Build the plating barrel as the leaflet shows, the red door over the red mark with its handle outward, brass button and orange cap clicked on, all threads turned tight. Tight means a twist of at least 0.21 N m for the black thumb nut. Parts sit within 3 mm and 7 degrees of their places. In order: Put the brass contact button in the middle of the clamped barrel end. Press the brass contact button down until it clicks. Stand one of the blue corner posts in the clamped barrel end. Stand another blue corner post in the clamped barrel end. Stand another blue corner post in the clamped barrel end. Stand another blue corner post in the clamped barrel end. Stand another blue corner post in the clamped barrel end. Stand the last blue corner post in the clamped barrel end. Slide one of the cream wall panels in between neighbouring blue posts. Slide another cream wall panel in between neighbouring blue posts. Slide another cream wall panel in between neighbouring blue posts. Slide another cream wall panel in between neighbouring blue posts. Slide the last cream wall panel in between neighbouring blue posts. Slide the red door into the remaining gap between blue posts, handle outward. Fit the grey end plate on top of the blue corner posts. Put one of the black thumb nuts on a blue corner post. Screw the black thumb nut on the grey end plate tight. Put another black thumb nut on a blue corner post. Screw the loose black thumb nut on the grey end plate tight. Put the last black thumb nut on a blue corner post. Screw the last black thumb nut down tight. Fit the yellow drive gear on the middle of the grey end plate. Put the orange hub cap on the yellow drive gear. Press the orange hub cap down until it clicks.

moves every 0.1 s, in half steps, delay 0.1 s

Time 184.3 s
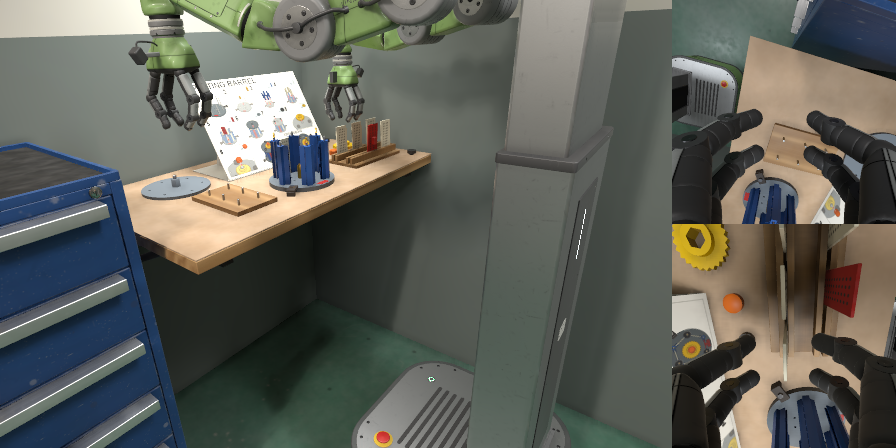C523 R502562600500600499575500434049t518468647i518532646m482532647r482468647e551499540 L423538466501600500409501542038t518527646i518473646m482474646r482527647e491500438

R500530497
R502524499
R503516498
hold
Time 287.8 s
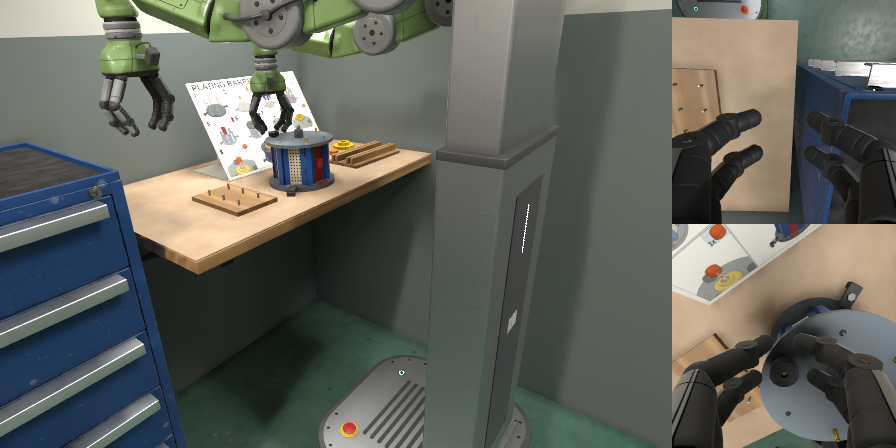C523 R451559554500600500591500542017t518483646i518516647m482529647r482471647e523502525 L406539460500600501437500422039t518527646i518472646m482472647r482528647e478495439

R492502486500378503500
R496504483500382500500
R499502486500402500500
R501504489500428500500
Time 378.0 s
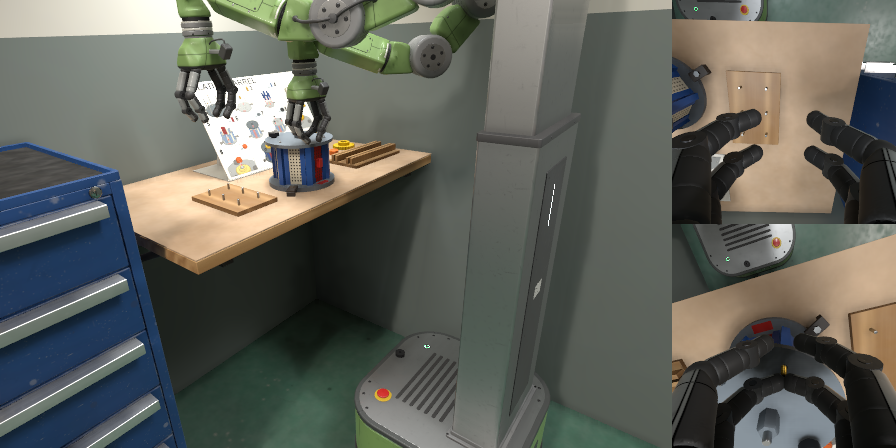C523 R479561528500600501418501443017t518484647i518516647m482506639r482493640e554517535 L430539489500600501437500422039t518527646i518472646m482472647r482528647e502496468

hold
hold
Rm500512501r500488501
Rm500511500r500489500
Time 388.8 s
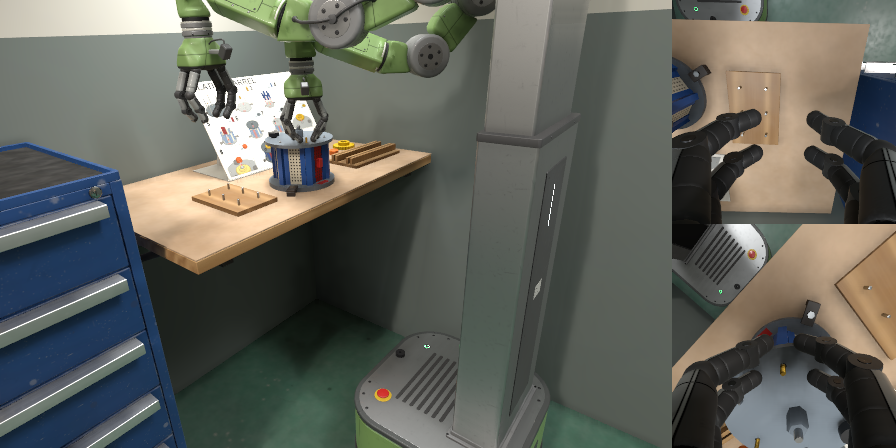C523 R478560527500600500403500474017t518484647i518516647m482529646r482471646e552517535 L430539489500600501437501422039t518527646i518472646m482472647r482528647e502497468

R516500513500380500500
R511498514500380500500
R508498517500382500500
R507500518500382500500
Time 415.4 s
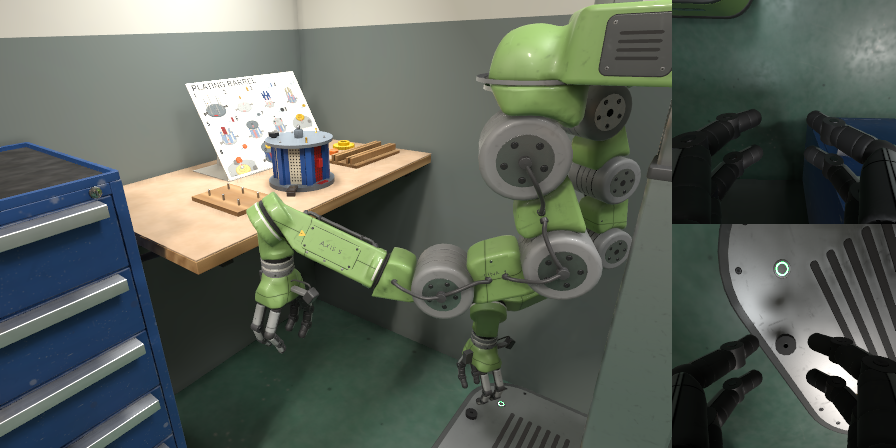C523 R582715466500600500538500407042t518471647i518529647m482529646r482471647e650622485 L469638429500600501437500423039t518527646i518472646m482472647r482528647e540596407

R502532499
hold
hold
hold
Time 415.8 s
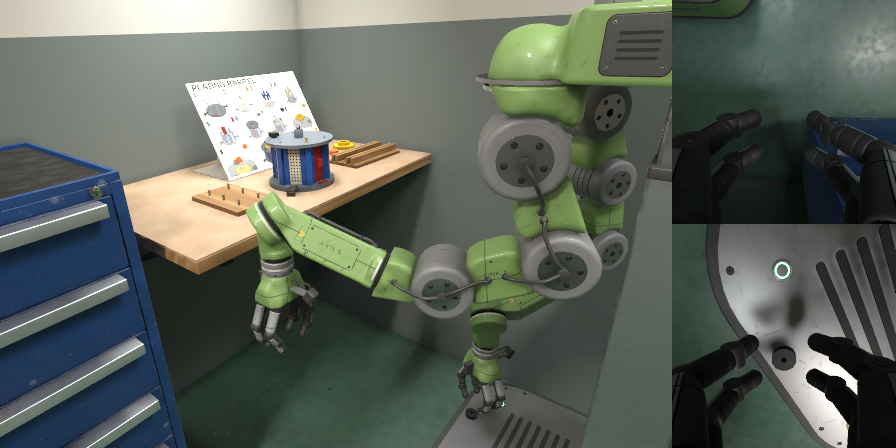C523 R582721466500600500539500408042t518471647i518529647m482529646r482471647e647623484 L469638429500600501437500423039t518527646i518472646m482472647r482528647e540596407

hold
hold
R497500500
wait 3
R500514500
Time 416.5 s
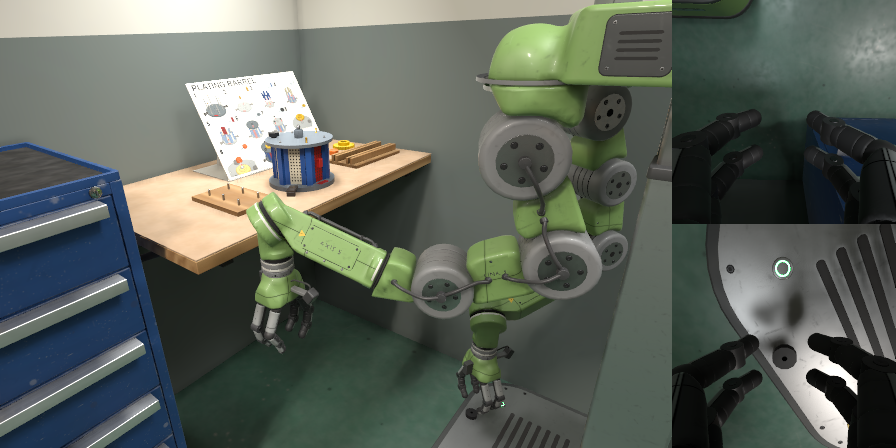C523 R582721466500600500539500408042t518471647i518529647m482529646r482471647e647623484 L469638429500600501437500423039t518527646i518472646m482472647r482528647e540596407

R500530500
R501534502
R503528500
R502522499
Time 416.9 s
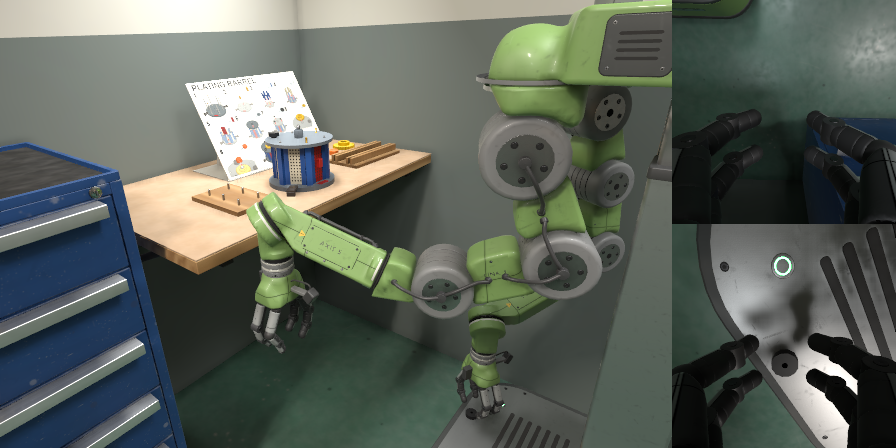C523 R582726466501600500539500408042t518471647i518529647m482529646r482471647e645623483 L469638429500600501437500423039t518527646i518472646m482472647r482528647e540596407

R500518500
hold
R500502500
hold
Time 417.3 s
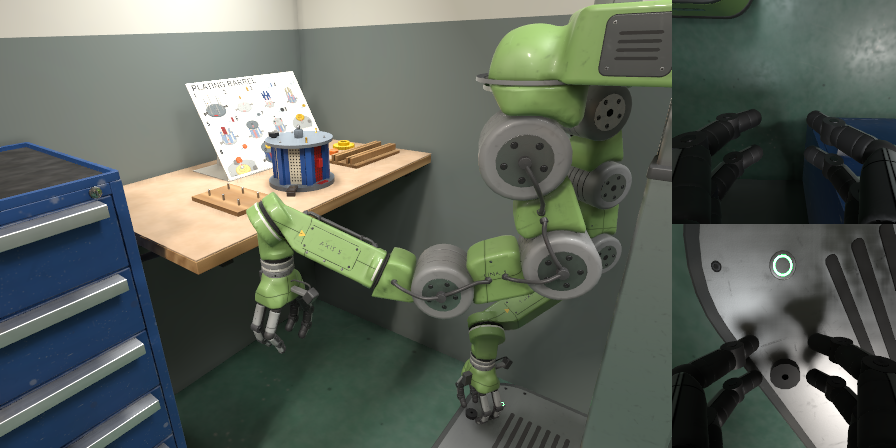C523 R582730466500600500539500408042t518471647i518529647m482529646r482471647e643624483 L469639429500600501437500423039t518527646i518472646m482472647r482528647e540596407

hold
Rt500509500i500494500m500495500r500506500
Ri500495500m500496501r500504501
Rt500509500m500496501r500504501
Rt500507500i500495500m500496501r500504501
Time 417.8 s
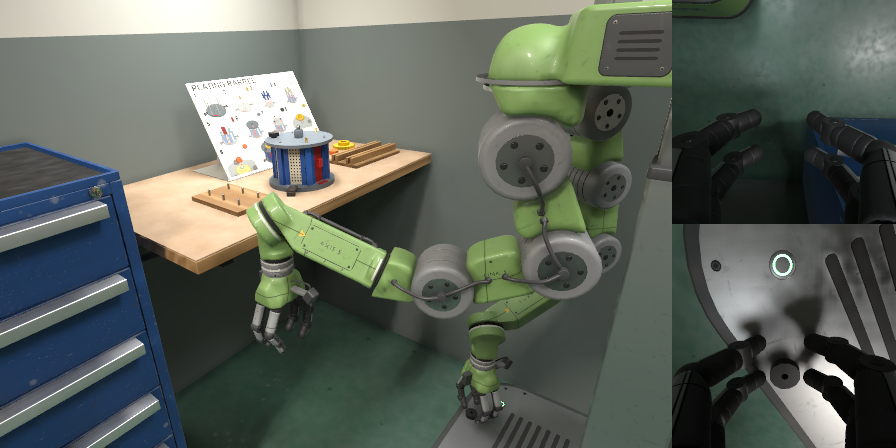C523 R582730466500600500539500408031t518479647i518525647m482525647r482474647e643624483 L469639429500600501437500423039t518527646i518472646m482472647r482528647e540596407

Ri500495500m500495500r500506500
Ri500495500m500495500r500506500
Ri500495500m500494500r500506499
Ri500496500r500507499
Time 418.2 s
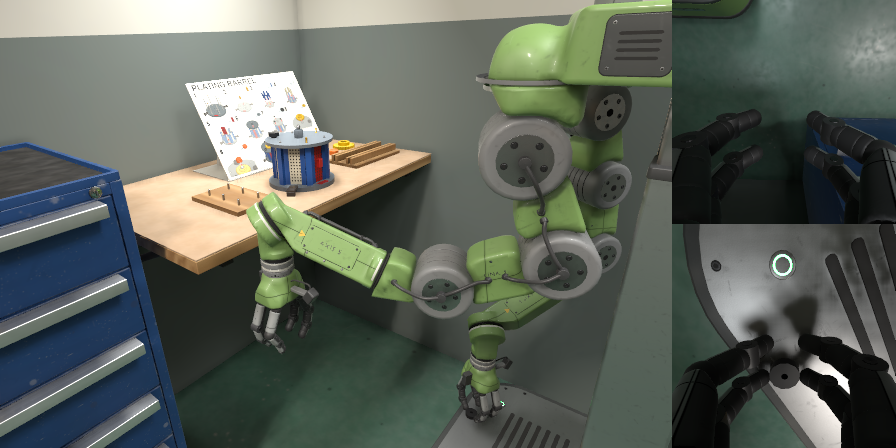C523 R582730466500600500539500408020t518484647i518520647m482522648r482478648e643624483 L469639429500600501437500423039t518527646i518472646m482472647r482528647e540596407

Rm500494500
Rm500493499
hold
hold
hold
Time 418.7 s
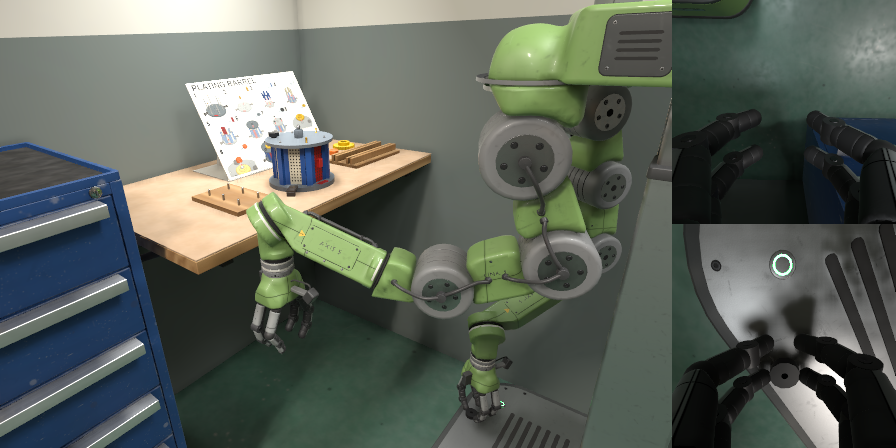C523 R582729466500600500539500408017t518484647i518517647m482521649r482479648e643624483 L469639429500600501437500423039t518527646i518472646m482472647r482528647e540596407

R502490499
R502476499
R500462500
R500450500
R497432500500498500500
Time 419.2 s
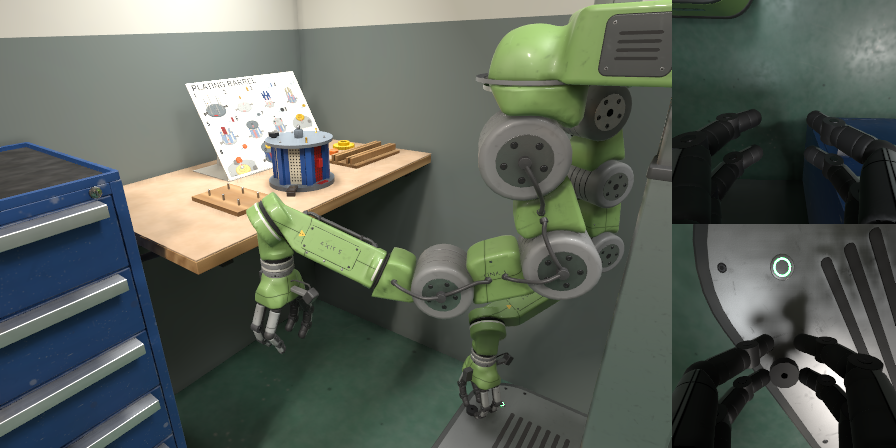C523 R582725466500600500539500408017t518484647i518517647m482521649r482479648e646623484 L469639429500600501437501423039t518527646i518472646m482472647r482528647e540596407

R493416501500492500500
R478410502500474500500
R463412502500454500500
R443420503500432500500
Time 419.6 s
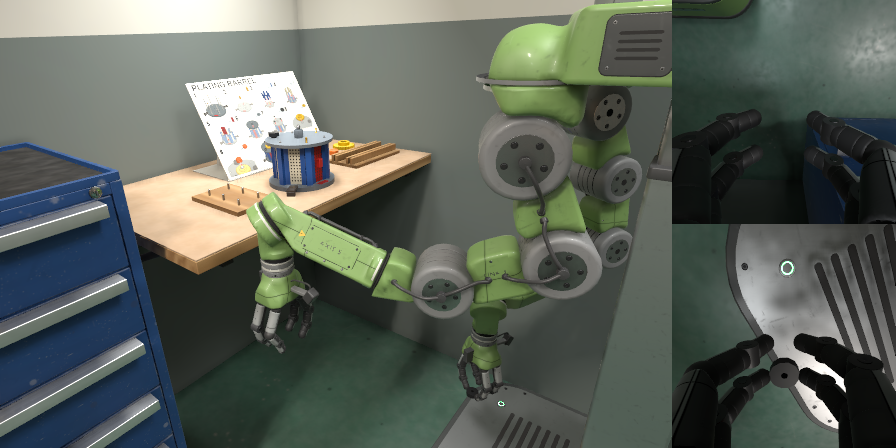C523 R580709466500600500546500411017t518484647i518517647m482521649r482479648e650621484 L469638429500600501437500423039t518527646i518472646m482472647r482528647e540596407

R431428504500418500500
R424432505502412499500
R424432505503410500500
R424432505501410502500
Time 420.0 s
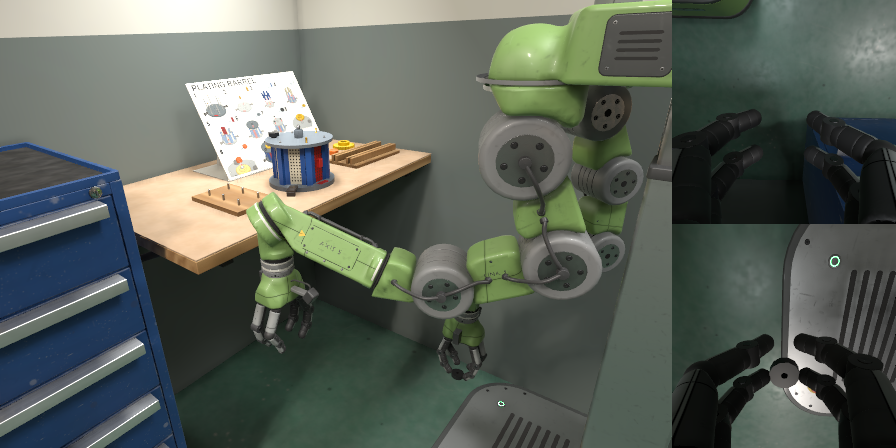C523 R567694467500600500585500448017t518484647i518517647m482521649r482479648e642622481 L468639429500600501437500423039t518527646i518472646m482472647r482528647e540596407

R426434504500410500500
R426432504502410499500
R426432504502408499500
R426434504500408500500
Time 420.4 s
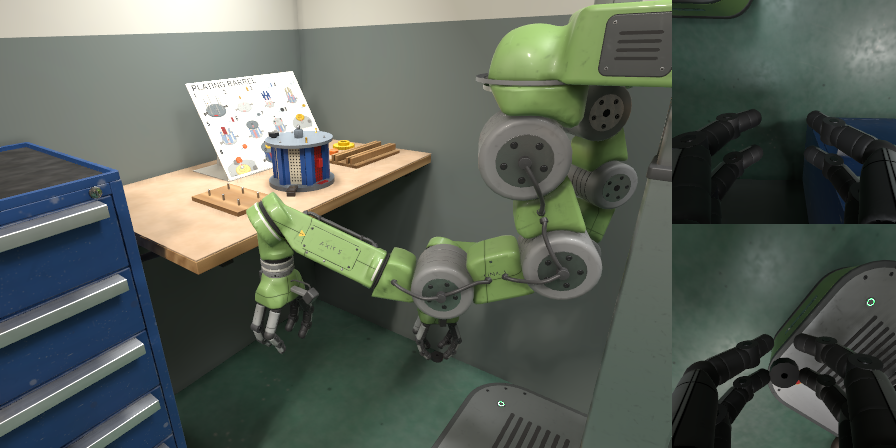C523 R551680468500600500600500509017t518484647i518517647m482521649r482479648e627623478 L468639429500600501437500423039t518527646i518472646m482472647r482528647e540596407

R426432504500410500500
R427432505501410502500
R427432505501410502500
R428432504501410502500
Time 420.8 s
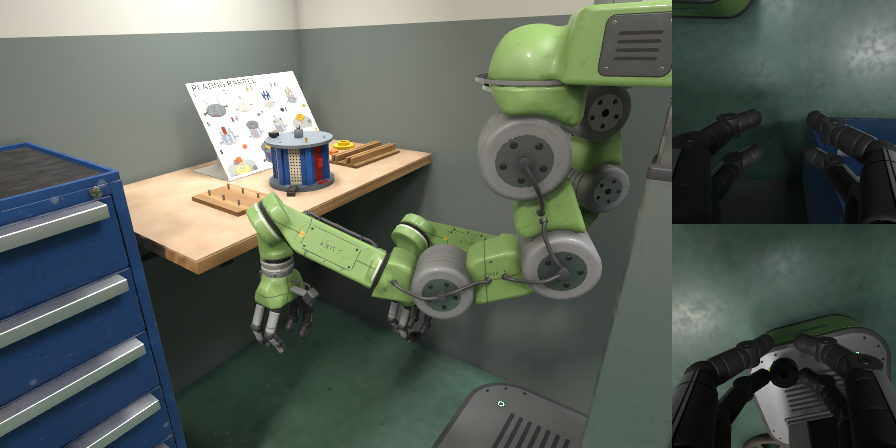C523 R535666469500600500574500567017t518484647i518517647m482521649r482479648e610618476 L468639429500600501437501423039t518527646i518472646m482472647r482528647e540596407

R428432504500410500500
R431436504500414500500
R434440504501420502500
R448450503501436502500
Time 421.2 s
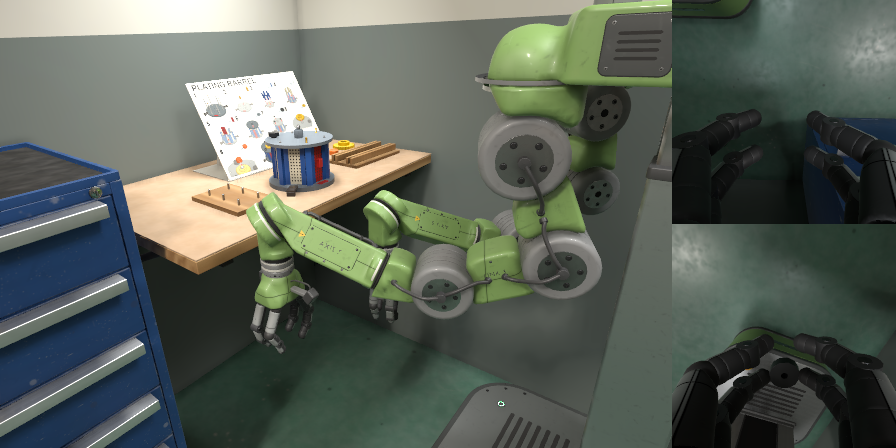C523 R520652470500600500520500598017t518484647i518517647m482521649r482479648e594609475 L468639429500600501437501423039t518527646i518472646m482472647r482528647e540596407

R464462503500454500500
R483480501500474500500 L503498500
hold
hold
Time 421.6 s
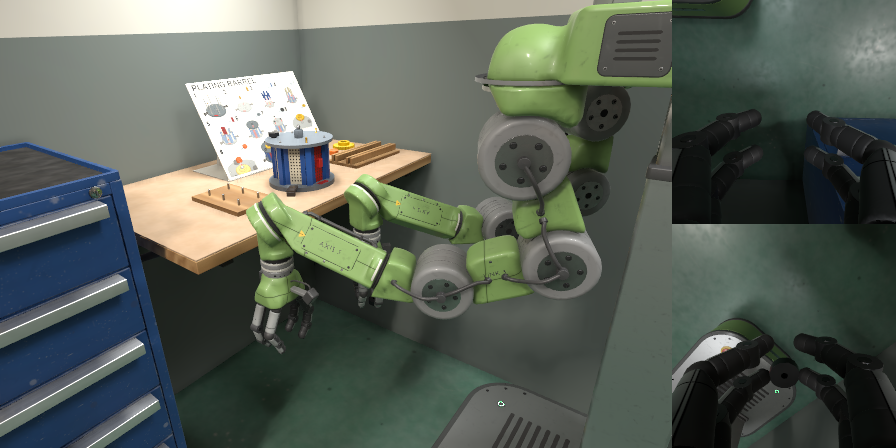C523 R511644471500600501485499599017t518484647i518517647m482521649r482479648e586602475 L468639429500600501437501423039t518527646i518472646m482472647r482528647e540596407

hold
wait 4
R503498500
R503492500 L503492500
R503484500e504468502 L503484500
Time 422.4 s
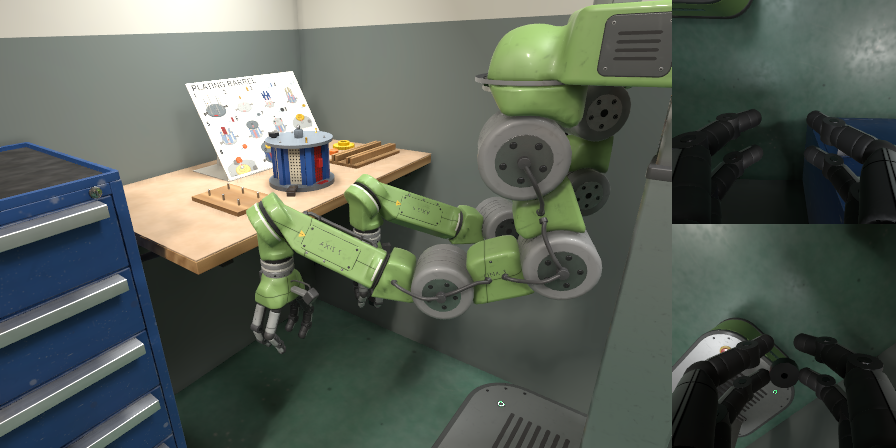C523 R512645470500600501484499599017t518484647i518517647m482521649r482479648e586602475 L469639429500600501437501423039t518527646i518472646m482472647r482528647e540596407

R503478500e504460502 L502476499
R501470502e503462500 L500470500
R503468500e500468500 L503468500
R500458500e497460500 L501458502e497462500
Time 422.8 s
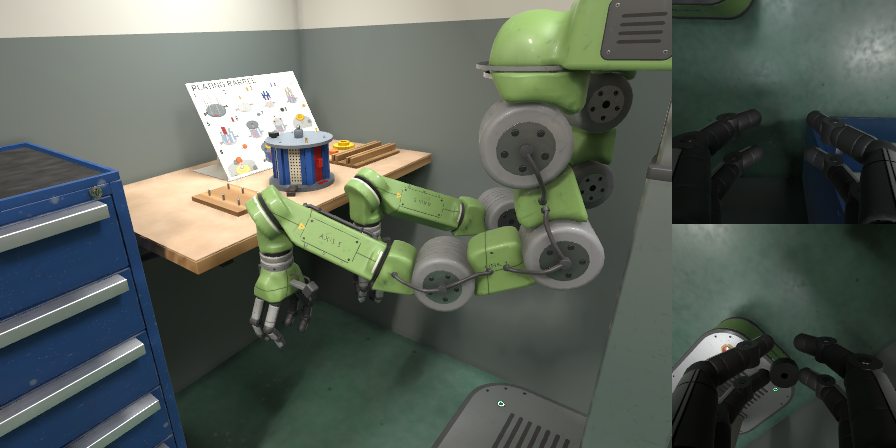C523 R512640470500600501484499599017t518484647i518517647m482521649r482479648e587596475 L469634429500600501437501423039t518527646i518472646m482472647r482528647e540592407

R502452499e500452500 L503452500e498456501
R503446500e500446500 L503446500e498448501
R503440500e500444500 L503440500e498444501
R503438500e497446500 L503438500e498444501
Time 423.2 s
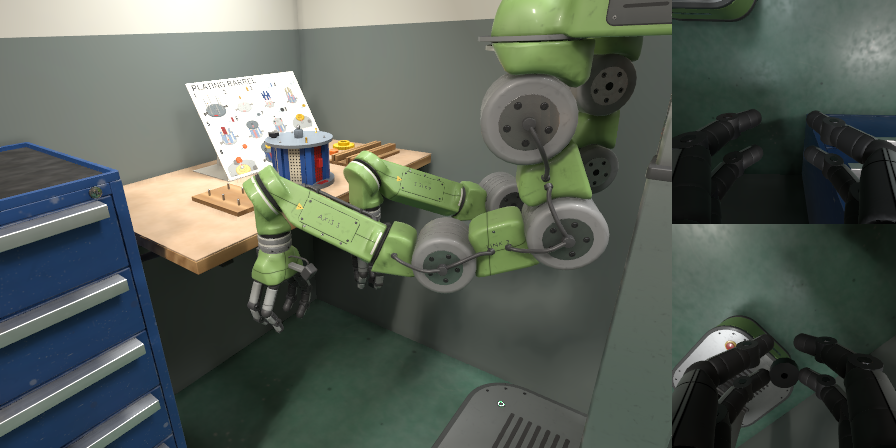C523 R512631470500600501484499599017t518484647i518517647m482521649r482479648e587586475 L468625429500600501437501423039t518527646i518472646m482472647r482528647e540583407

R501444502e497448500 L502442499e498446501
R501448502e498450501 L502446499e498450501
R502452499e498452501 L500450500e498452501
R502452499e500454500 L501452502e498454501
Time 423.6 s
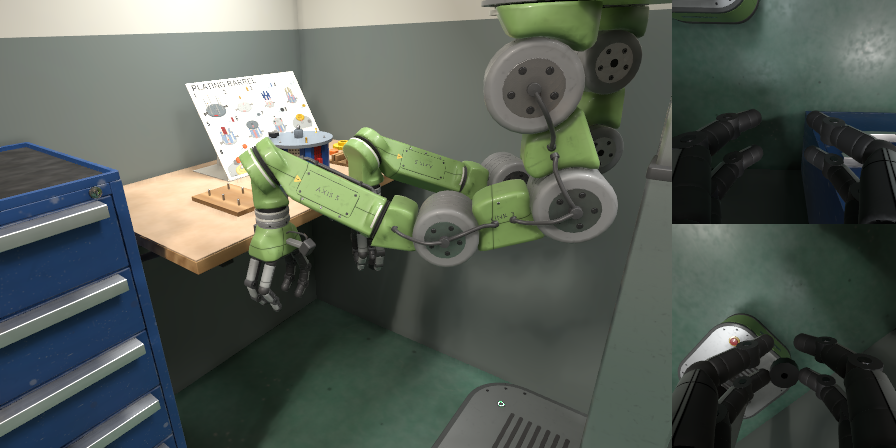C523 R512619471500600501484499599017t518484647i518517647m482521649r482479648e587575475 L469613429500600501437501423039t518527646i518472646m482472647r482528647e540572407

R503452500e500454500 L503452500e500454500
R503452500e498454501 L503452500e500454500
R503454500e500456500 L503454500e500456500
R503454500e498456501 L503454500e498456501
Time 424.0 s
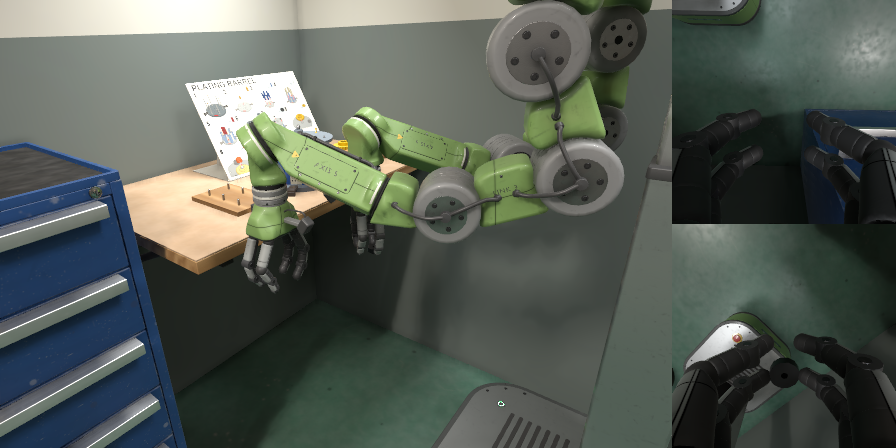C523 R512609470500600501484499599017t518484647i518517647m482521649r482479648e587565475 L468603429500600501437501423039t518527646i518472646m482472647r482528647e540562407

R503456500e498456501 L503454500e498456501
R500456500e498456501 L503456500e498456501
R502456499e498456501 L503454500e498456501
R503454500e500456500 L503454500e498456501
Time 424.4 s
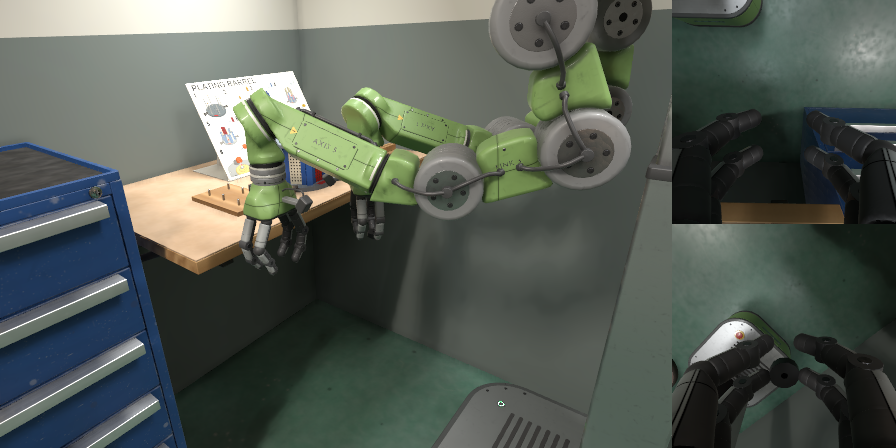C523 R512600470500600501484499599017t518484647i518517647m482521649r482479648e587556475 L469594429500600501437501423039t518527646i518472646m482472647r482528647e540553407

R503456500e500456500 L502456499e498456501
R503454500e498456501 L503454500e498456501
R503454500e498456501 L503454500e498456501
R503454500e498456501 L501452502e498456501
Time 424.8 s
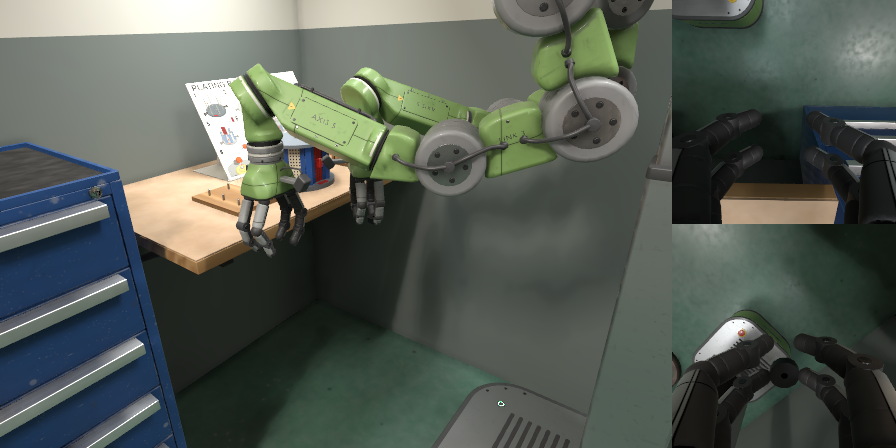C523 R512591470500600501484499599017t518484647i518517647m482521649r482479648e587547475 L469585429500600501437501423039t518527646i518472646m482472647r482528647e540544407

R503456500e498456501 L503456500e498458501
R503458500e498458501 L503458500e500458500
R503456500e498458501 L503456500e500458500
R503458500e498458501 L503456500e498458501
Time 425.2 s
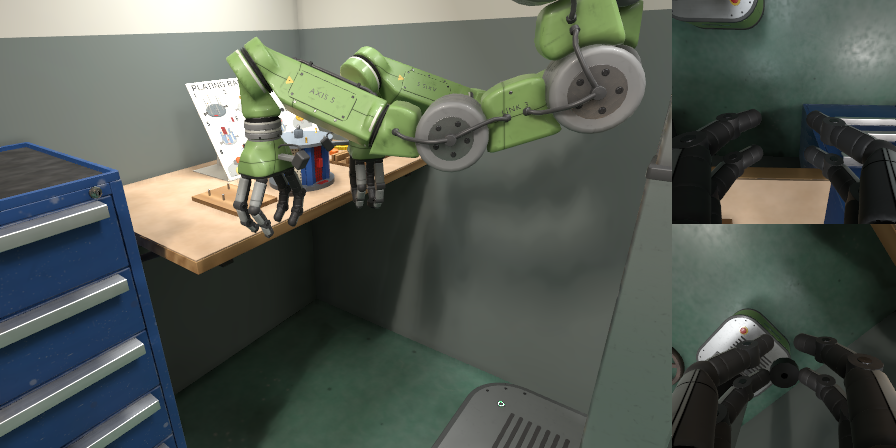C523 R512582470500600501484499599017t518484647i518517647m482521649r482479648e587538475 L468576429500600501437501423039t518527646i518472646m482472647r482528647e540535407

R501456502e498458501 L503456500e498458501
R503458500e498458501 L503458500e498458501
R503456500e498456501 L503456500e498458501
R503458500e500458500 L503458500e498458501
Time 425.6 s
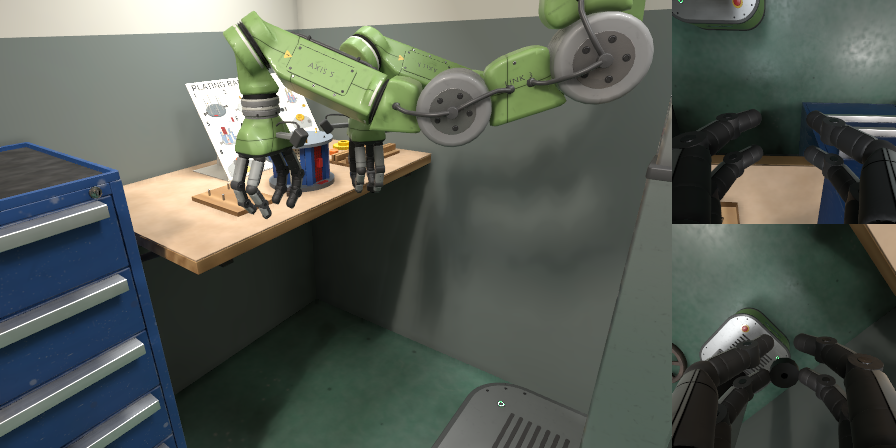C523 R512573471500600501484499599017t518484647i518517647m482521649r482479648e587529475 L468567429500600501437501423039t518527646i518472646m482472647r482528647e540526407

R503456500e498458501 L503456500e498458501
R503456500e497458500 L503456500e498458501
R503456500e498458501 L502456499e498458501
R503458500e498458501 L503458500e498460501
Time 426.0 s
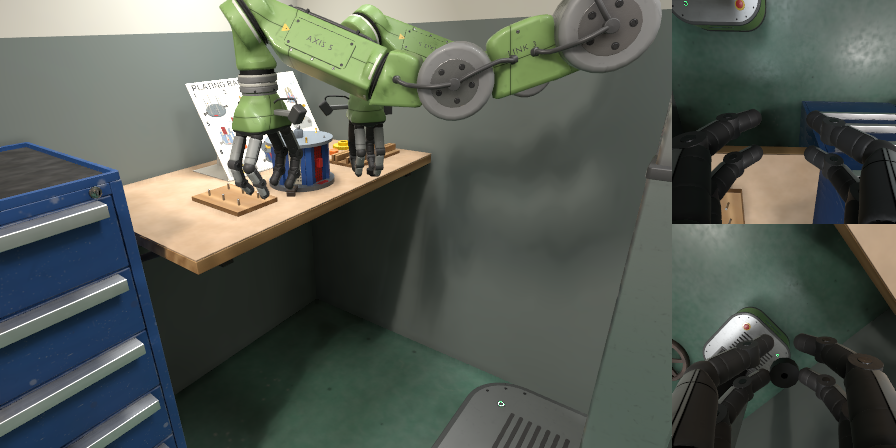C523 R512564471500600501484499599017t518484647i518517647m482521649r482479648e587520475 L468558429500600501437501423039t518527646i518472646m482472647r482528647e540517407

R502458499e498460501 L503458500e498460501
R503460500e498462501 L503460500e498462501
R503462500e498462501 L503462500e498462501
R503466500e500464500 L503464500e500464500
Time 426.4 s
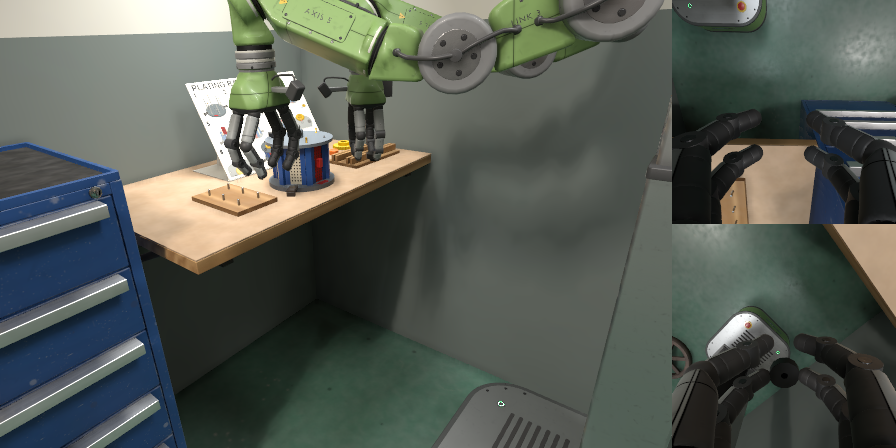C523 R512556470500600501484499599017t518484647i518517647m482521649r482479648e587512475 L468550429500600501437501423039t518527646i518472646m482472647r482528647e540509407

R503472500e500468500 L503470500e500468500
R503480500e501476502 L503480500e500478500
R503486500e501484502 L503486500e500486500
Re498494501 L503492500e498494501
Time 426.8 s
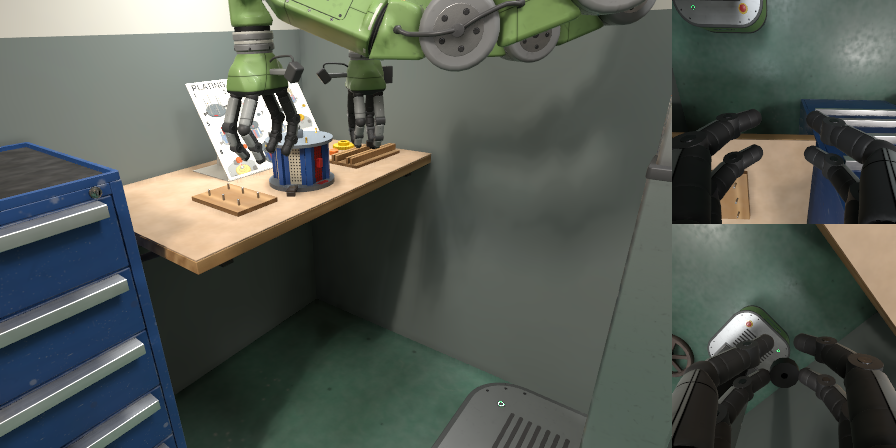C523 R512551470500600501484499599017t518484647i518517647m482521649r482479648e587506475 L468545429500600501437501423039t518527646i518472646m482472647r482528647e540502407

hold
hold
hold
hold
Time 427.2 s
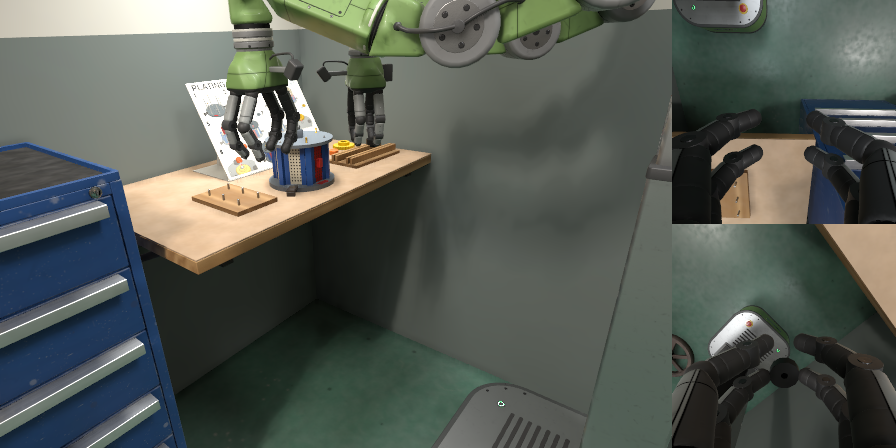C523 R511550470500600501484499599017t518484647i518517647m482521649r482479648e587505475 L468544429500600501437501423039t518527646i518472646m482472647r482528647e540502407

hold
B505498500
B514495500
B524492500
B533489501
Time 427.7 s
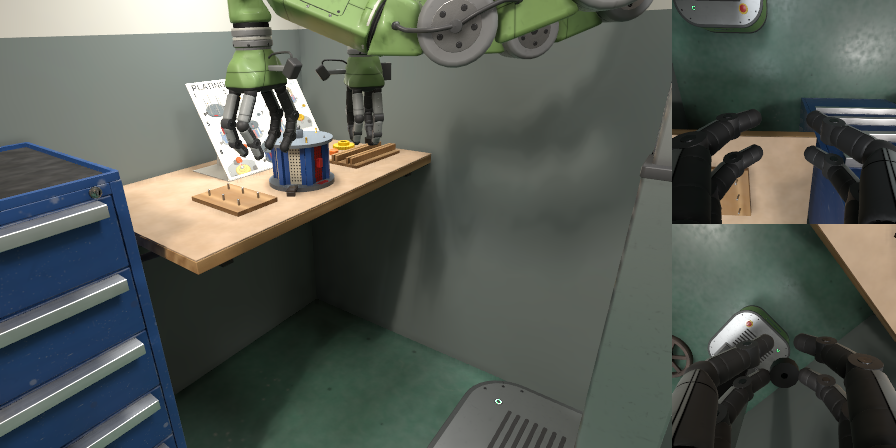C523 R510549472499600501484499599017t518484647i518517647m482521649r482479648e586505477 L467543431500600501437501423039t518527646i518472646m482472647r482528647e538502409

B541487501
B547484501
B552483500
B555481500
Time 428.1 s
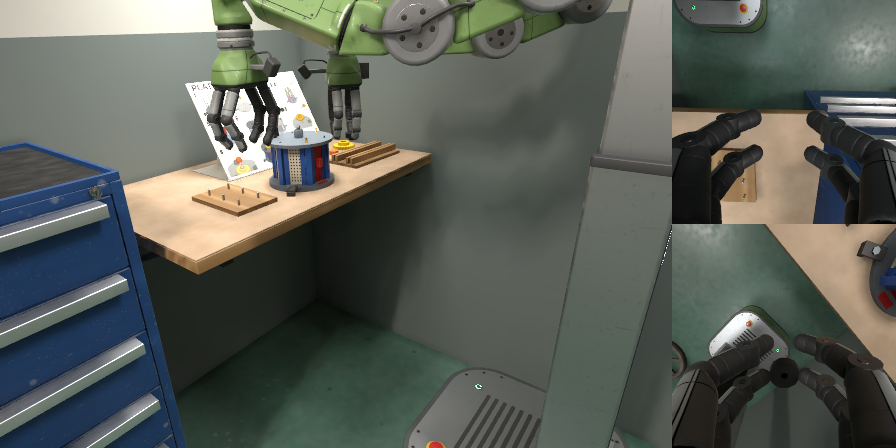C523 R500550489500600501484499599017t518484647i518517647m482521649r482479648e576505491 L457544447500600501437501422039t518527646i518472646m482472647r482528647e530502423

B557481500
B557481501
B555482501
B551483501
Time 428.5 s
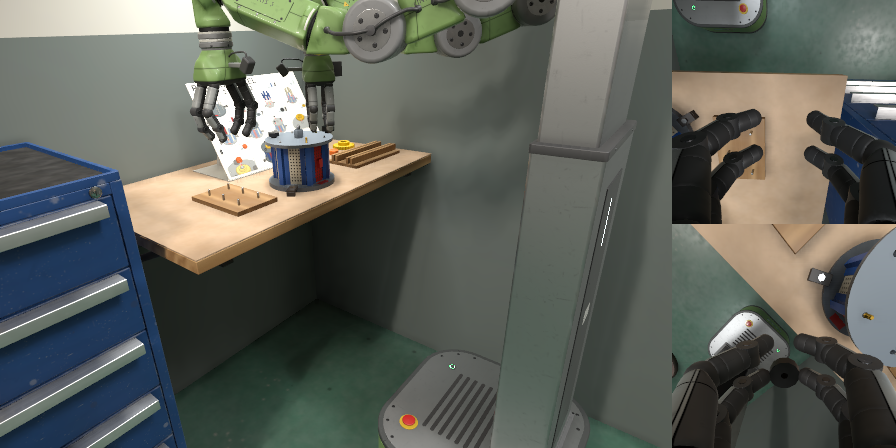C523 R486550510500600501484499599017t518484647i518517647m482521649r482479648e563505512 L443544468500600501437500422039t518527646i518472646m482472647r482528647e516502444

B546484500
B540486500
B532489500
B524492501
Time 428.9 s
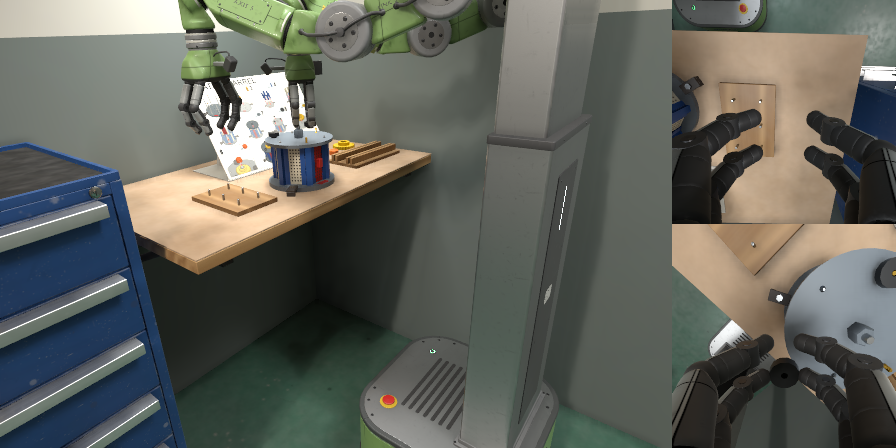C523 R475550526500600500484500599017t518484647i518517647m482521649r482479648e552505529 L432544485500600500437500422039t518527646i518472646m482472647r482528647e505502461

B514496500
hold
hold
hold
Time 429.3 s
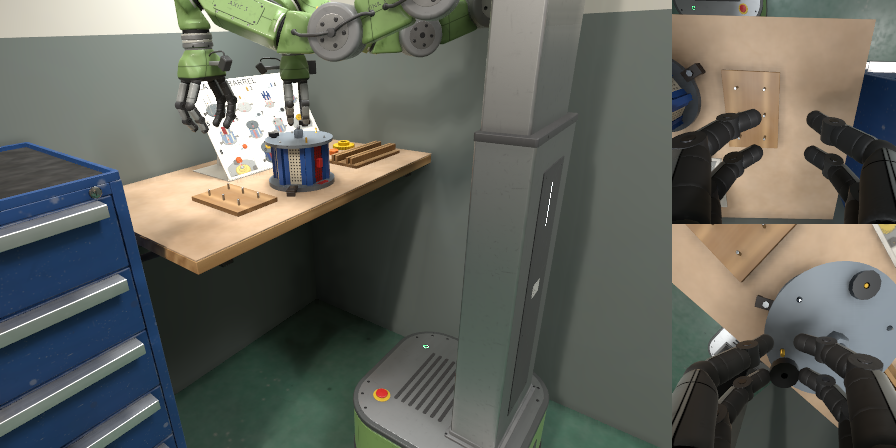C523 R472550531500600500484500599017t518484647i518517647m482521649r482479648e548505535 L429544489500600500437500422039t518527646i518472646m482472647r482528647e502502467

hold
hold
hold
hold
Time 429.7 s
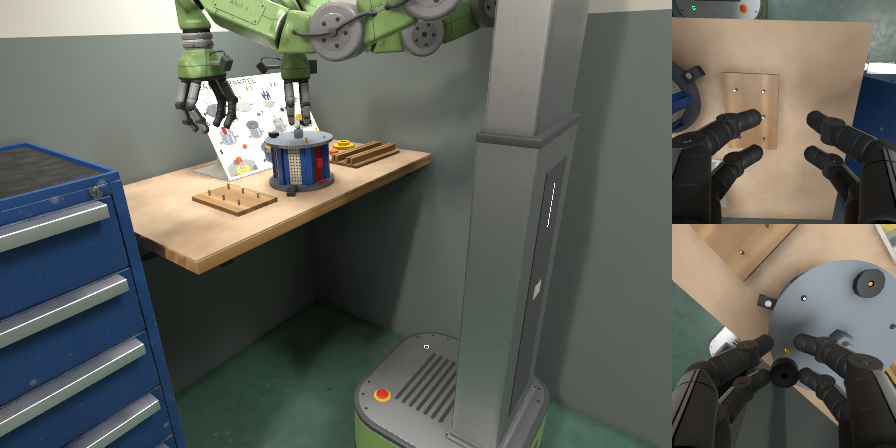C523 R473550530500600501484499599017t518484647i518517647m482521649r482479648e548505535 L430544488500600501437501422039t518527646i518472646m482472647r482528647e501502467

hold
hold
R505502496500492500500
R506508498501482502500
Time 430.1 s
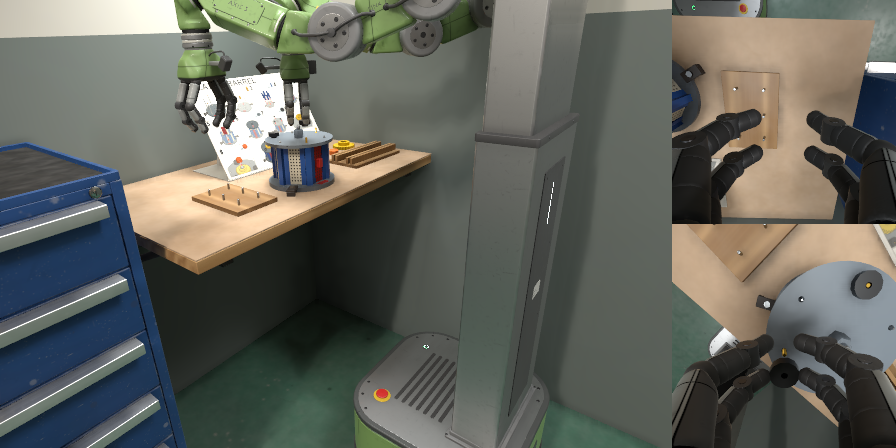C523 R473550530500600501483499599017t518484647i518517647m482521649r482479648e548505535 L430544488500600501437501422039t518527646i518472646m482472647r482528647e501502467

R506514498501472502500
R505518496501468502500
R505518496500470500500
R505514496500474500500
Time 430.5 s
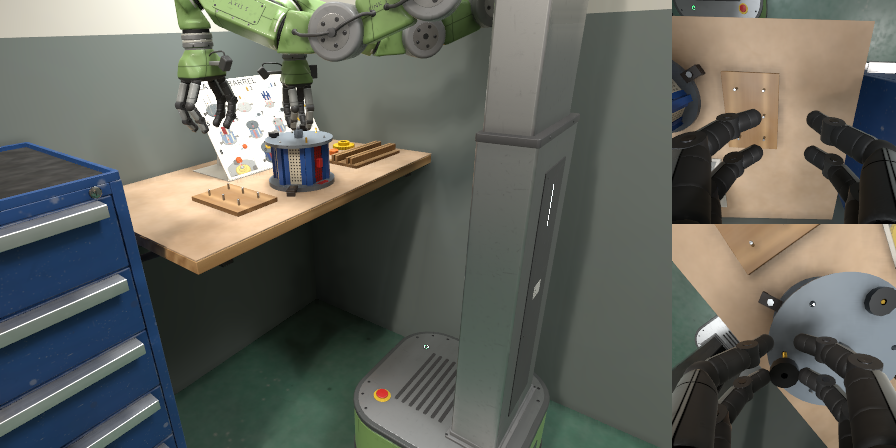C523 R473553529499600501464498593017t518484647i518517647m482521649r482479648e549506535 L430544488500600501437501422039t518527646i518472646m482472647r482528647e501502467

R506512498500482500500 L503498500
R504514499
R503508500501498502500
R501502502
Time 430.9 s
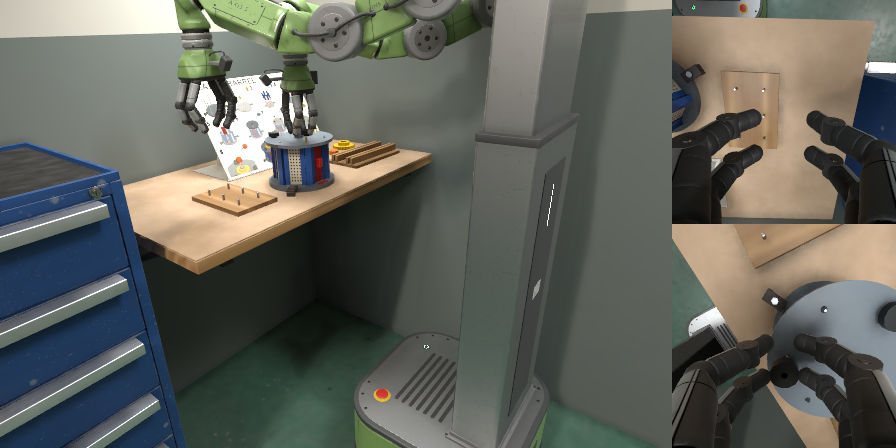C523 R473556529499600501455499589017t518484647i518517647m482521649r482479648e550507535 L430544488500600501437501422039t518527646i518472646m482472647r482528647e501502467

R503500500500500500500
hold
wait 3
R504498502
R504496502
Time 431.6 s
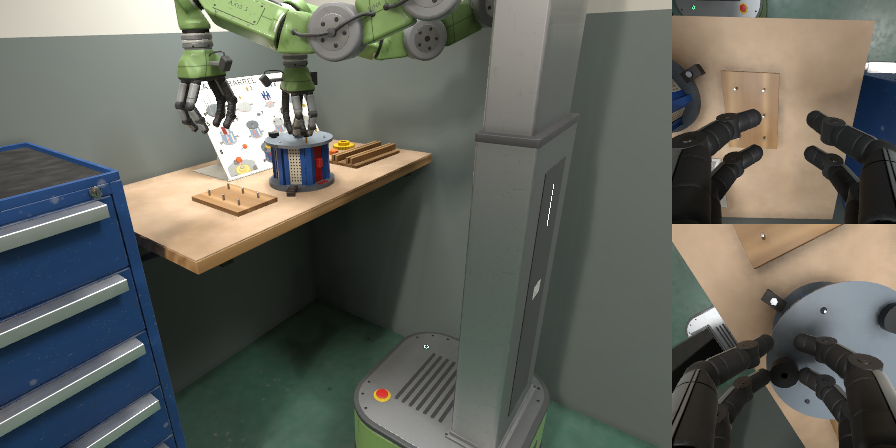C523 R473557529499600502454498589017t518484647i518517647m482521649r482479648e550507535 L430544488500600501437501422039t518527646i518472646m482472647r482528647e501502467

hold
R503498500
hold
hold
R501504502
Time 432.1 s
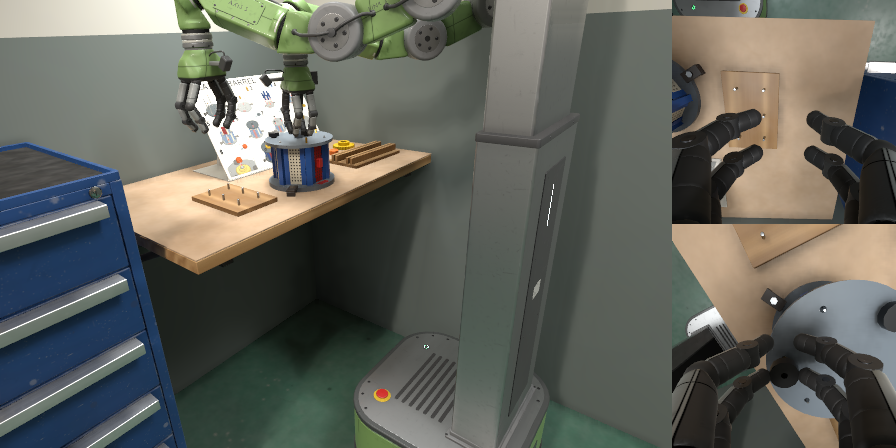C523 R474556529499600502454498589017t518484647i518517647m482521649r482479648e550507535 L430544488500600501437501422039t518527646i518472646m482472647r482528647e501502467

R501510502
R501514502
R503516500
R503510500
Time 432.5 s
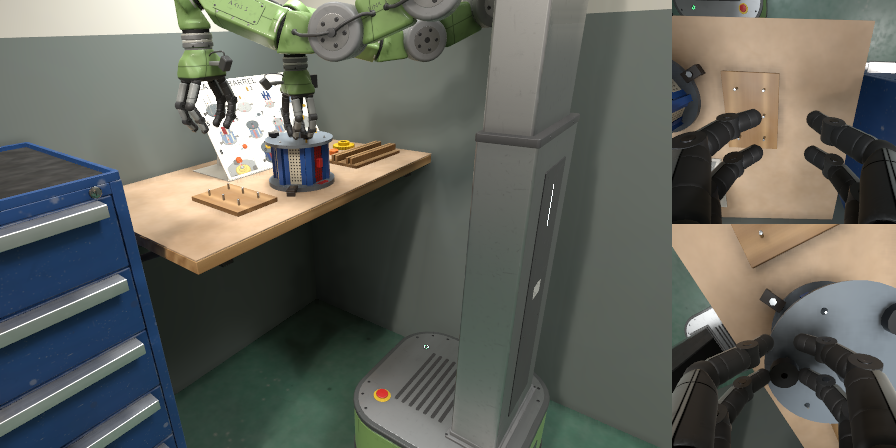C523 R473559529499600502454498589017t518484647i518517647m482521649r482479648e550508535 L430544488500600501437501422039t518527646i518472646m482472647r482528647e501502467

hold
hold
R503500503500524500500
R502500506500552500500
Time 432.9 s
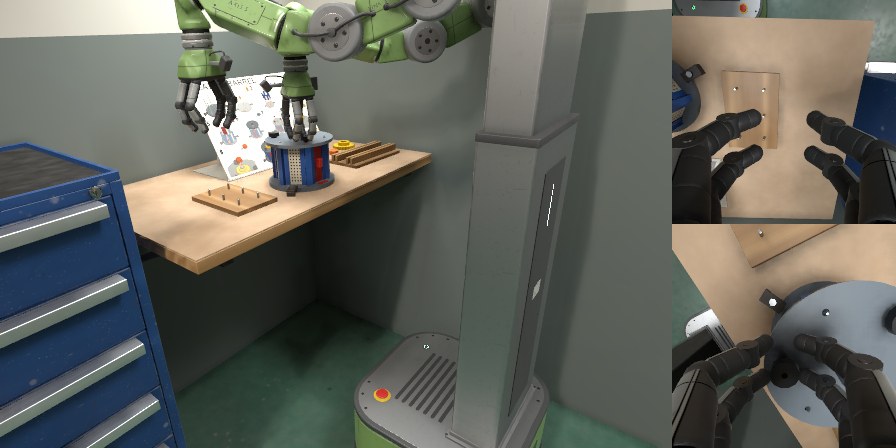C523 R473560529499600502455498590017t518484647i518517647m482521649r482479648e550508535 L430544488500600501437501422039t518527646i518472646m482472647r482528647e501502467

R502500512500586500500
R501500514500608500500
R504498517500620500500
R508498517500622500500
